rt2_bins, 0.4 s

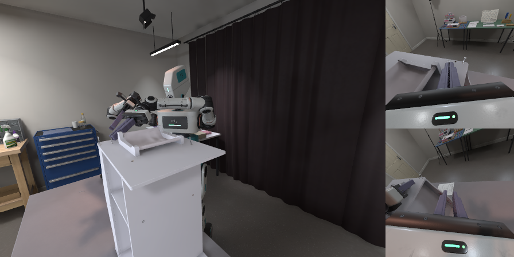R 557 -169 539, 84 3 -55, -29 -81 -50, 18. L 734 12 544, 89 -13 -43, -14 -99 0, 2. Base. Camera 1219 511 703, -92 -32 -22, -32 95 -3

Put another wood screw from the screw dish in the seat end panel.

0 128 128 128 128 128 128 218 128 128 121 128 128 128 255 128 128 128
